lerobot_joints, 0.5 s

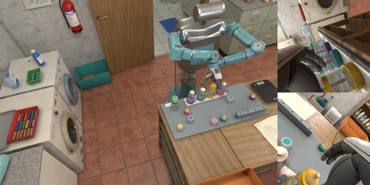R joints 116 24 -109 118 63 -76 101, 467 -56 1033, 0 0 -100, 100 -1 0, 63, tips 14 10 124, 21 87 125, 4 89 125. L joints 90 22 -120 124 -14 -53 30, 434 -52 949, 87 -16 -47, 18 98 0, 67, tips 14 -7 124, 21 -89 125, 4 -89 125. Torso joints 322. Base. Camera 1231 -758 2063, -64 9 -76, 24 97 -9
{"right_j1.pos": 116.0, "right_j2.pos": 23.8, "right_j3.pos": -108.9, "right_j4.pos": 118.4, "right_j5.pos": 63.1, "right_j6.pos": -76.3, "right_j7.pos": 101.1, "right_grip.pos": 66, "right_thumb_x.pos": 14.0, "right_thumb_y.pos": 9.6, "right_thumb_z.pos": 124.2, "right_index_x.pos": 21.3, "right_index_y.pos": 86.7, "right_index_z.pos": 125.4, "right_middle_x.pos": 4.0, "right_middle_y.pos": 88.9, "right_middle_z.pos": 125.0, "left_j1.pos": 89.5, "left_j2.pos": 21.6, "left_j3.pos": -119.9, "left_j4.pos": 123.6, "left_j5.pos": -13.8, "left_j6.pos": -53.4, "left_j7.pos": 30.1, "left_grip.pos": 70, "left_thumb_x.pos": 14.5, "left_thumb_y.pos": -6.7, "left_thumb_z.pos": 124.1, "left_index_x.pos": 21.4, "left_index_y.pos": -89.0, "left_index_z.pos": 125.2, "left_middle_x.pos": 4.0, "left_middle_y.pos": -89.0, "left_middle_z.pos": 125.2, "t1.pos": 321.5, "forward.pos": 0.0, "left.pos": 0.0, "turn_left.pos": 0.0}

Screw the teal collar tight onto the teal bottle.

{"right_j1.pos": 114.3, "right_j2.pos": 23.7, "right_j3.pos": -108.1, "right_j4.pos": 100.6, "right_j5.pos": 67.2, "right_j6.pos": -67.2, "right_j7.pos": 81.2, "right_grip.pos": 60, "right_thumb_x.pos": 14.7, "right_thumb_y.pos": 10.1, "right_thumb_z.pos": 124.0, "right_index_x.pos": 21.3, "right_index_y.pos": 83.0, "right_index_z.pos": 125.2, "right_middle_x.pos": 3.9, "right_middle_y.pos": 83.9, "right_middle_z.pos": 125.1, "left_j1.pos": 99.0, "left_j2.pos": 19.4, "left_j3.pos": -115.5, "left_j4.pos": 132.2, "left_j5.pos": -1.0, "left_j6.pos": -59.6, "left_j7.pos": 28.3, "left_grip.pos": 66, "left_thumb_x.pos": 14.7, "left_thumb_y.pos": -7.0, "left_thumb_z.pos": 124.1, "left_index_x.pos": 21.1, "left_index_y.pos": -86.5, "left_index_z.pos": 125.2, "left_middle_x.pos": 4.1, "left_middle_y.pos": -86.7, "left_middle_z.pos": 125.0, "t1.pos": 322.4, "forward.pos": 0.1, "left.pos": 0.2, "turn_left.pos": 0.0}
